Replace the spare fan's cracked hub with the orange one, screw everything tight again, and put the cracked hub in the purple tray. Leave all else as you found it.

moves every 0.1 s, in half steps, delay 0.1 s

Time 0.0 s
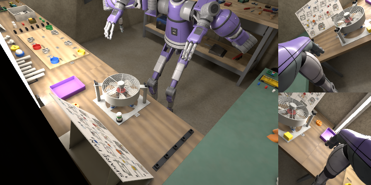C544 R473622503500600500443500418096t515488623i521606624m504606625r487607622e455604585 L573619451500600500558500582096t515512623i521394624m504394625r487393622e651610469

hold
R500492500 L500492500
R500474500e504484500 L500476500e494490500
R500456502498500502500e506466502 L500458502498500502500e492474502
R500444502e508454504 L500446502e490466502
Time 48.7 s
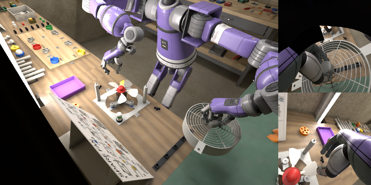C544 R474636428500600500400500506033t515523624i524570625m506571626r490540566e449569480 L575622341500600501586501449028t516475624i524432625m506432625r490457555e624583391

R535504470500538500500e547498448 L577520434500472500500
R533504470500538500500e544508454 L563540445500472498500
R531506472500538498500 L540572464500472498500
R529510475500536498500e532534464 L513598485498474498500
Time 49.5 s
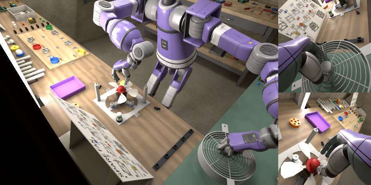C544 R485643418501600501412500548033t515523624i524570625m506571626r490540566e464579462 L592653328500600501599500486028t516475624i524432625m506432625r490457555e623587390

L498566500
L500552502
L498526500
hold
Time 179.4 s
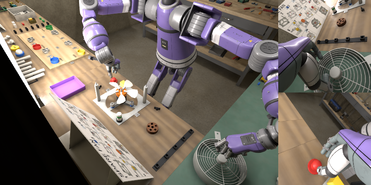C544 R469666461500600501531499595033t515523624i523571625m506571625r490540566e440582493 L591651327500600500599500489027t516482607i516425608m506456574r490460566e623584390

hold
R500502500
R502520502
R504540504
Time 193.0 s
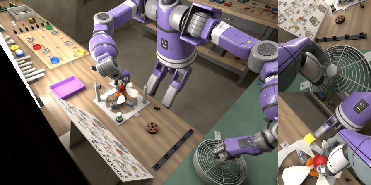C544 R484652418502600500536499593022t517527624i524564625m506564624r490540565e465591462 L591656327500600500599500489043t515482625i523425625m506424625r490460566e621584389

R500498500500550504500t504548473i496477490m499478489r500500497
R502498500500590502500i497475490m500477489r500500497e452506540
R504498500500610502500i499475489
R502498498500616502500t500544475r500500497
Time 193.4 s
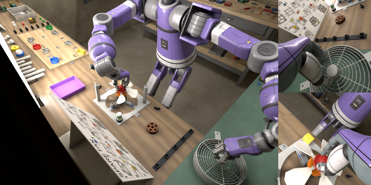C544 R484652418501600500562499578018t520530623i521564625m503563624r490541562e460593466 L591655327500600500599500489043t515482625i523425625m506424625r490460566e621584389

R498498500502618502500t499540480i495482493m497480491r500501497
R498498500500618500500t502534485i492491497m494483492
R500498496500618500500t506526491i493496499m494485494r500501497e441494595
R500498492500614500500t506517495i496497499m498488496
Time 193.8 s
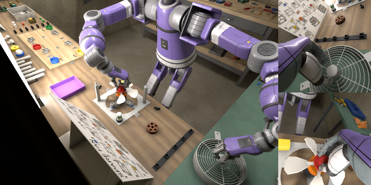C544 R484652419500600501600500496019t513530623i526561625m507567625r490541558e443595488 L591655327500600500599500489043t515482625i523425625m506424625r490460566e622584389

R498498492498604500500t504510498i497497499m500492498r500501498
R496498494498596500500t500511497i498495498m500491497r500501498e473458555
R496498496498584502500t499516495i498492497m500489496
R496498496500578502500t499526490i497487495m500485493r500501500
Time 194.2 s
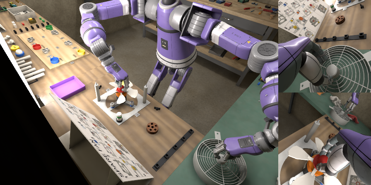C544 R485652418501600501572500430021t519529624i524564625m506566625r490543555e437587500 L591655327500600500599500489043t515482625i523425625m506424625r490460566e622585389

R496498498500572500500t500533486i497483494m500482491e495496518
R494500498500576500500t502539481i497481492m499479489e497530516
R494500498500582502500t503540480i497481492m499478489
R494498498500588504500t502538481i496482493
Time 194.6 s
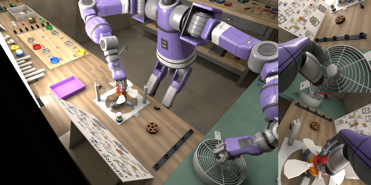C544 R485652418502600501525501403019t518530624i525562624m506566625r490543556e437590502 L591656327500600500599500489043t515482625i523425625m506424625r490460566e622584389

R492498498500598504500t502536482m499479490
R492498498500610502500t501534484i496484494m498481491
R492500500500618502500t500530487i496486495m498483493e540532420
R492500500502618504500t499527489i497487495e552528409
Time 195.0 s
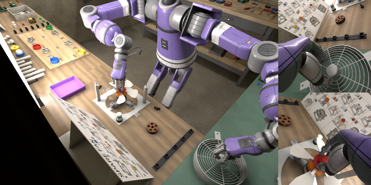C544 R485652418502600500456501410019t519530624i525563625m506566625r490543556e442598491 L591656327500600500599500489043t515482625i523425625m506424625r490460566e622585389

R494500502502620504500t499525491i497488496m500484494e559510405
R494500504504618502500t498524491m500485494e561478405
R496500504504616502500t498524491i497489496m500486494e560450413
R498500506504614504500t498523492i497490497e560444423
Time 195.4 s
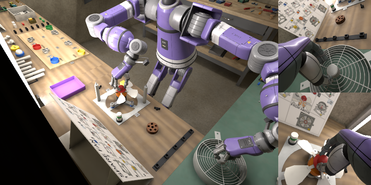C544 R485652417502600499407502464020t519529624i525562625m506565625r490543556e451598477 L591656327500600500599500489043t515482625i523425625m506424625r490460566e622584389

R498500506504580504500t498526490i497488496m500485494e542458452
Rt499530487i497486495m500484493
R500498508502506502500t499532486i497485494m500483492
Rt499533486m500482492
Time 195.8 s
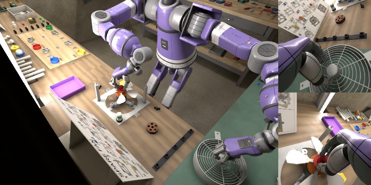C544 R484652417501600499402501519019t519529624i524563625m506565625r490543556e459590466 L591656327500600500599500489043t515482625i523425625m506424625r490460566e622585389

Rt499533485i497484494
R500500506t498529488i498486495m499484493
Rt499513496i499494498m499493497
R500500504502496500500t500499500i500501500m499500500e500484500
R498500504502494500500t500499500m500501500e500478498
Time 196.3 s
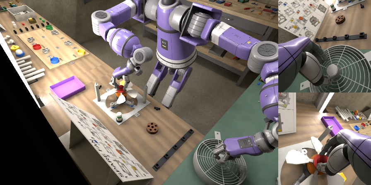C544 R484652417500600499402501520020t519529624i525563625m506565625r490543556e460590466 L591656327500600500599500489043t515482625i523425625m506424625r490460566e622584389

R498500504500490502500t500499500i499502500m500502500e498476500
R500500502500458502500t499499500i499502500m501502500
R498498500500416502500t499497500i499504500m501504500e464462534
R498498502500390502500t498496500m500503500
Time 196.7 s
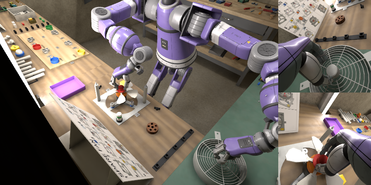C544 R484652417501600500400501499026t520526624i524566625m506568625r490543556e456584469 L591656327500600500599500489043t515482625i523425625m506424625r490460566e622584389

R498498502498384502500t499497500i500502500
R500498500498384500500t498498500r500499503
R498498498498384500500t498500500i500501500r500498506
R498498500500384500500t497500500r500497507e452474584
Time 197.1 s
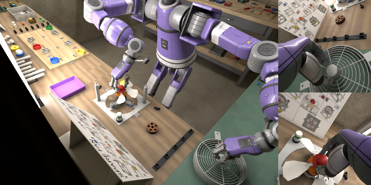C544 R484652418500600500426500433031t518523624i524569625m506570625r490543556e447579480 L591655327500600500599500489043t515482625i523425625m506424625r490460566e622584389

R498500500498386500500r500498506
R498500500498394500500m501500500r500499504e481460553
R498500500498408500500i500501500r500500503
R500498500500420500500
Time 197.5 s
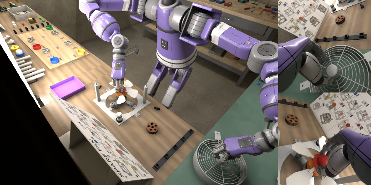C544 R485652418500600501497501400032t516523624i524570625m506570625r490540564e440573494 L591655327500600500599500489043t515482625i523425625m506424625r490460566e622585389

R498498498500436498500
R496496494498452500500e521456481
R496498494498462500500
R498502498500460500500
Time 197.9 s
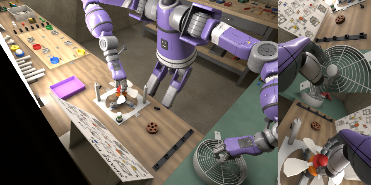C544 R484652418500600500547500411033t515523624i524571625m507570625r490540566e443563493 L591655327500600500599500489043t515482625i523425625m506424625r490460566e622584389

R498502500500458500500e471586523
R500500500500450500500e477600519
R500500500500430502500e492614500
R498500500498408500500 L500500500
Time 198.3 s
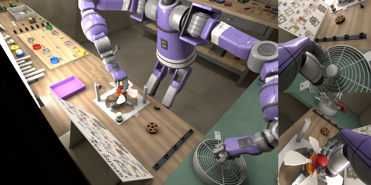C544 R484652418500600501569500427033t515523624i524571625m507570625r490540566e439577496 L591656327500600500599500489043t515482625i523425625m506424625r490460566e622585389

R498502502498396500500
R502500500498388500500
R504500500500386500500e555514407
R502500500500384502500t500503500i500499500m500498500
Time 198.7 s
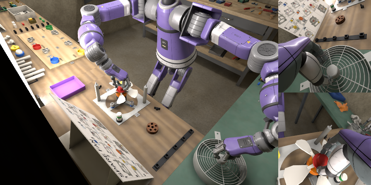C544 R484652418500600500600499490033t515523624i524571625m507570625r490540566e443592487 L591655327500600500599500489043t515482625i523425625m506424625r490460566e622584389

R500500500498384504500t500505500i500496500m500496500e572492408
R500502500498382504500m500496500
R500502498498382504500t499505500i500496500m500496500
R500502498500392504500t499499500i500496500m500496500e561484445
